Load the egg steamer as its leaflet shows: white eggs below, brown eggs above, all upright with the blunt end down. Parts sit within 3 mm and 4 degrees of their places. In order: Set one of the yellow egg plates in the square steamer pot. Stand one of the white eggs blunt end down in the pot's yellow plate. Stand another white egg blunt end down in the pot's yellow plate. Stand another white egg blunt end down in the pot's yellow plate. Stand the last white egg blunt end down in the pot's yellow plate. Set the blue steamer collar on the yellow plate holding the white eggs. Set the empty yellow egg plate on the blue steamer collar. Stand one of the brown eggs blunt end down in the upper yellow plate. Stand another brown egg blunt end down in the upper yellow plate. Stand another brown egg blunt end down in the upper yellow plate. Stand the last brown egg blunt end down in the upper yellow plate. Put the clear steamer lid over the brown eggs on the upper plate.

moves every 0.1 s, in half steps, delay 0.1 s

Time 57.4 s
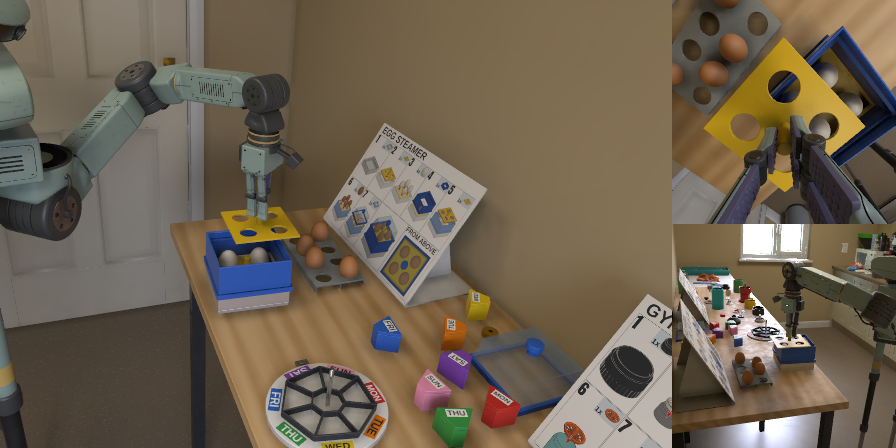C528 R474639518500600501460501408012e404595573

R484506434e539520493
R491506461e524514496
R495504484
hold
hold
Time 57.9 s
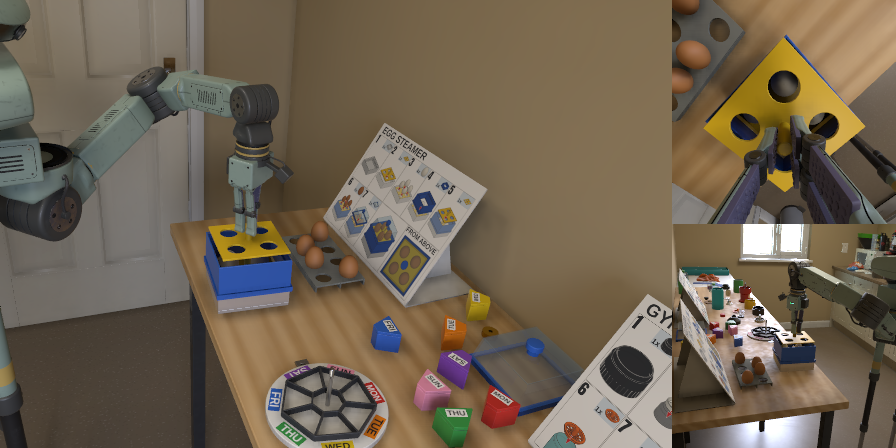C528 R471640508500600500460500408012e409598572

hold
R500510500500504500500
R500522500502506500500
R500526500
R500522500
R500518500
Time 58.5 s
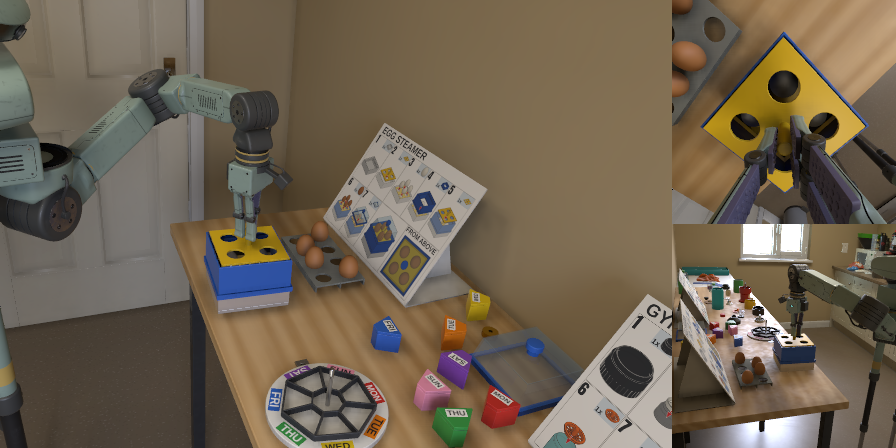C528 R471644508500600501457501410012e410600572

R500516500
R500512500
hold
hold
R500502500500500500538
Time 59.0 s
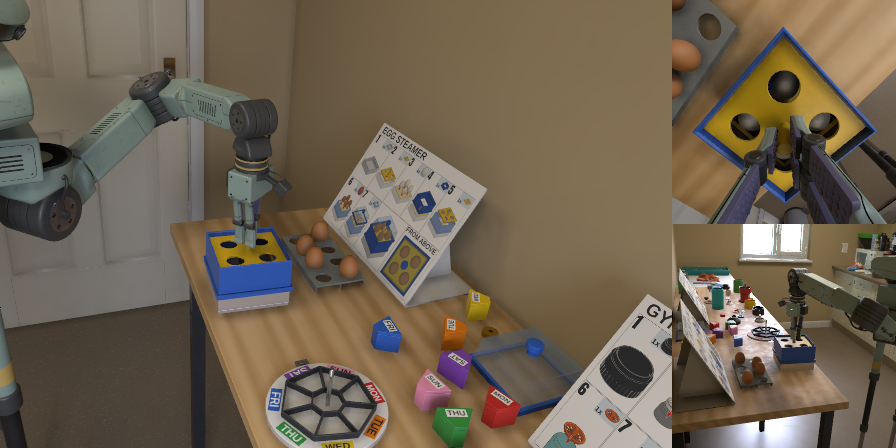C528 R471647508500600501457501410012e410601573

hold
hold
hold
hold
hold
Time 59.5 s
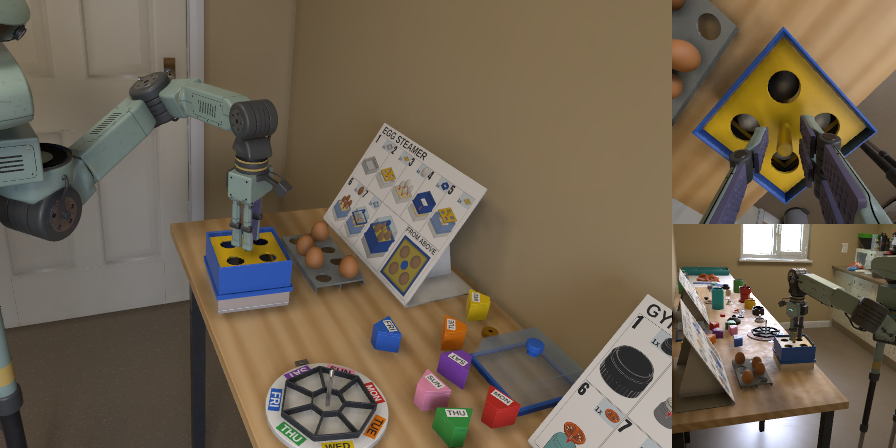C528 R471647508500600501457501410041e410601573

hold
hold
R500492502
R502476502
R518458506500502500500
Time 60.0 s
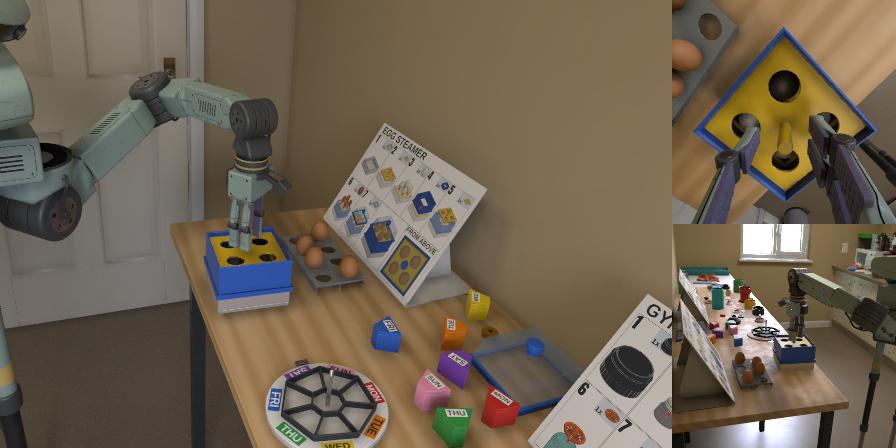C528 R472645509500600501457501410050e410600572

R541448512500506500500
R567454520500510500500
R590470528500512500500
R602486531500512500500
R606496533500512500500
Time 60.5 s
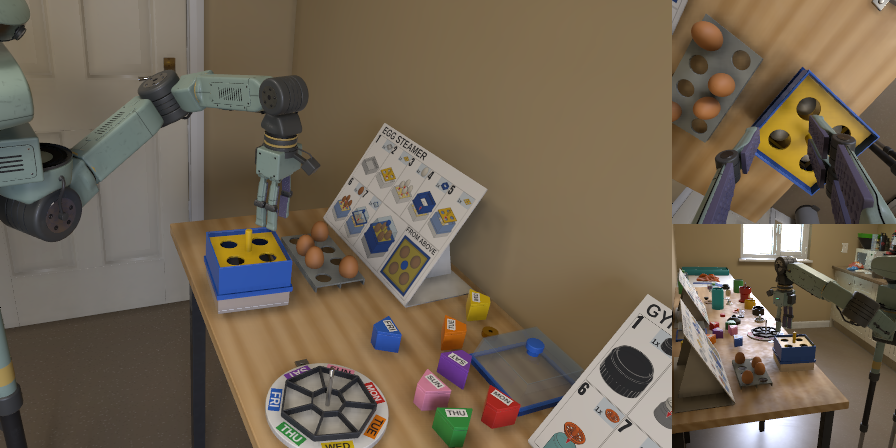C528 R489635514499600500450500413050e420599566

R606506533500514498500
R604514531500514498500
R600530531502512498500
R596548528502514496500
R582566525500514496500
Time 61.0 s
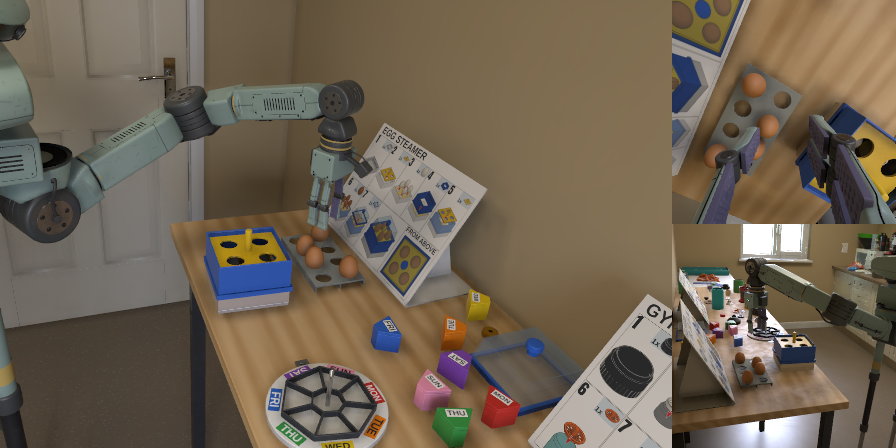C528 R515641523499600500440499420050e435604556

R567576520500512498500
R545574516502508498500
R527558508
R514536505
hold
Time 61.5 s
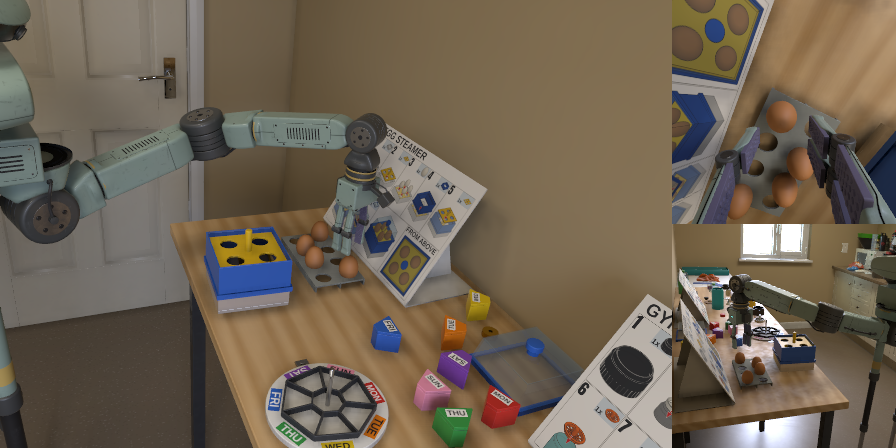C528 R526656526499600500435500424050e441612553

R502504500
hold
R500500500
R500510500
R500526500
R500542500
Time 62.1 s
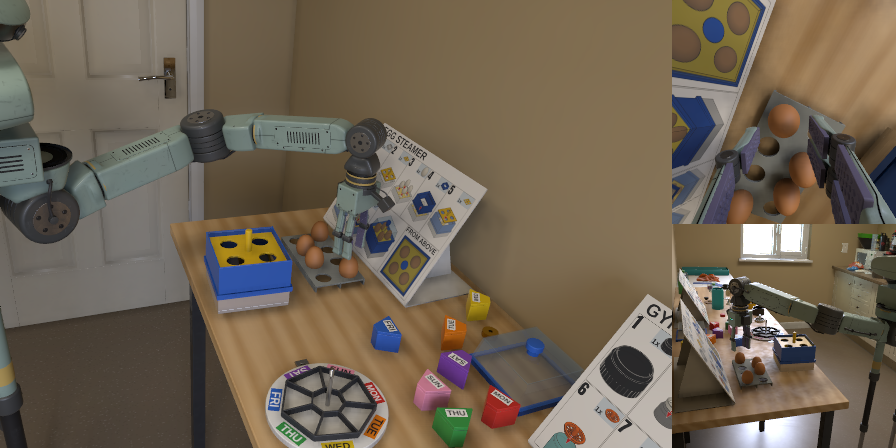C528 R526658526500600501435500424050e441613553

R500548500
R500544500
R500534500
R500520500
hold
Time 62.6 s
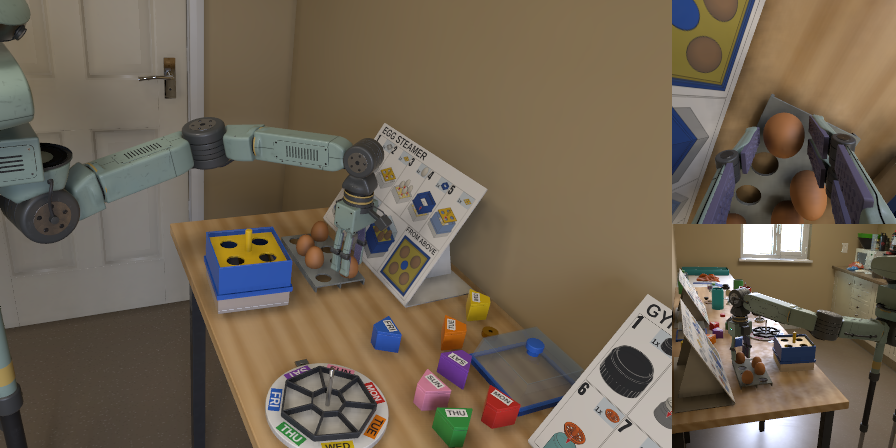C528 R526668527500600501435500424050e441618555

hold
hold
R500500500500502500490
hold
hold
hold
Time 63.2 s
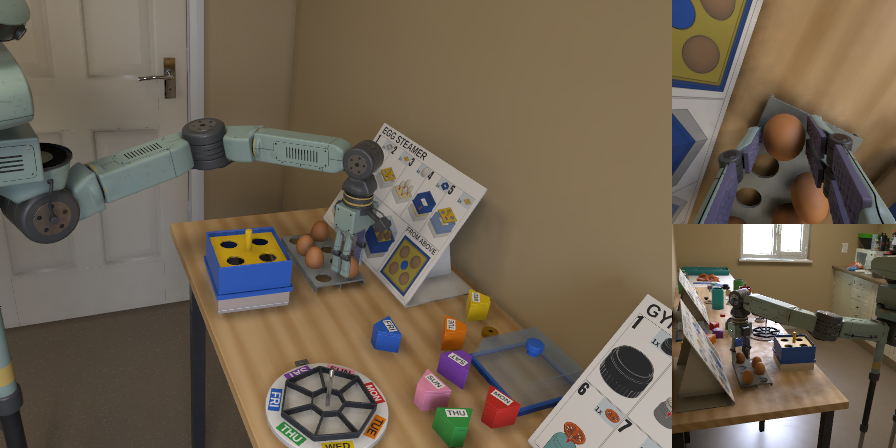C528 R526669527500600501435500424042e441618555

R500490500
R500474500498498500497
R500450500
R500426500500500500500
R494410495
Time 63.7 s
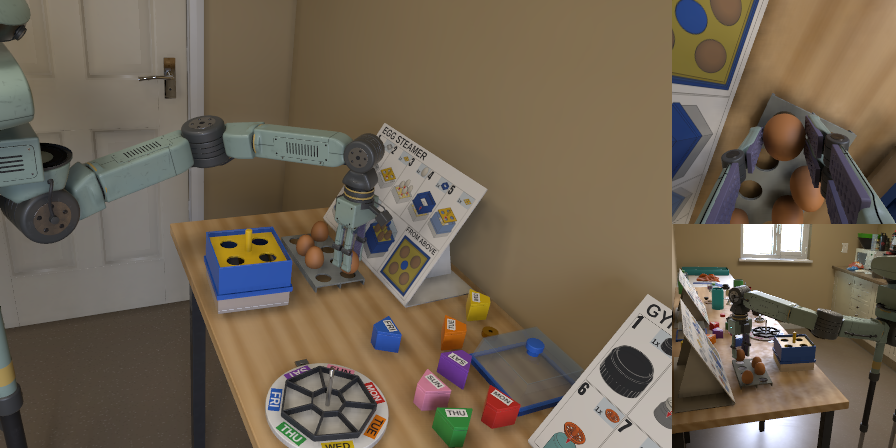C528 R526662527500600500435500424042e441614554

R483400490
R461406483
R440420471
R421444461
R409464456
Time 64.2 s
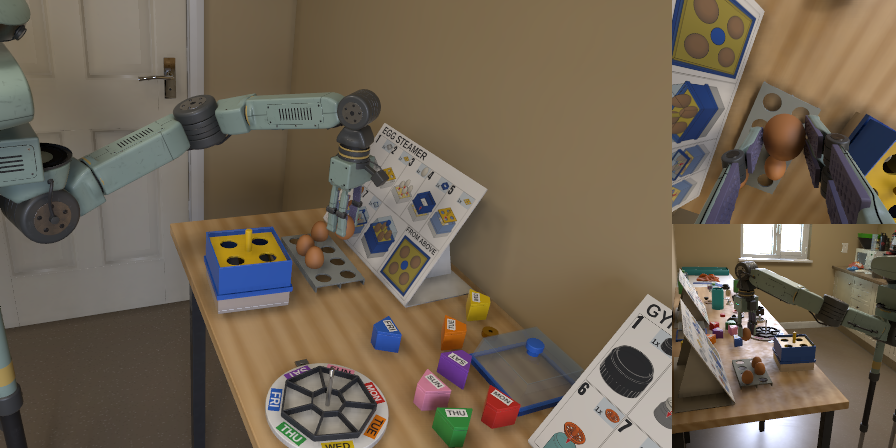C528 R517639522501600500435500424042e435602555

R402480451
R402492451500500502500
R404500451e463494529
R408502454e468498525
R423502461
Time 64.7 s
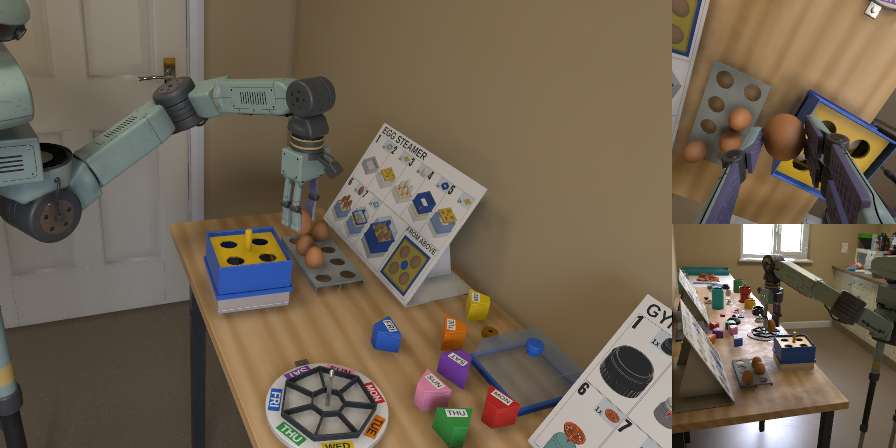C528 R493635509501600501435501424042e423599563

R442502473
R465502483
R485502493500500502500
R496500498
hold
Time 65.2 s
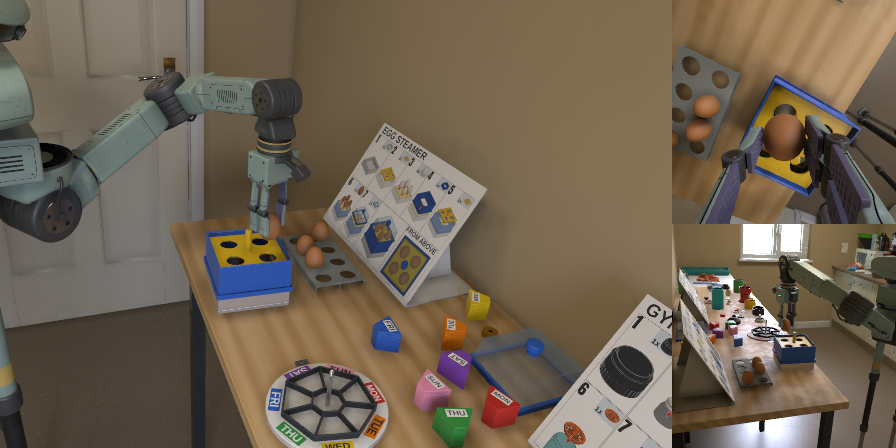C528 R482635504500600501435501424042e420598565

hold
R500514500
R500528500
R502542500
R502548500
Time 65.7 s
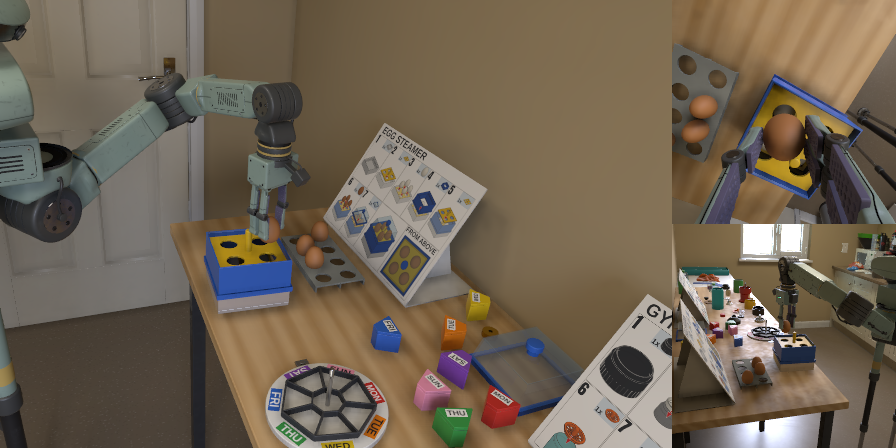C528 R482638504500600501435501424042e421599566

R500540500
R498528500
R500520500
R500516500
R500510500
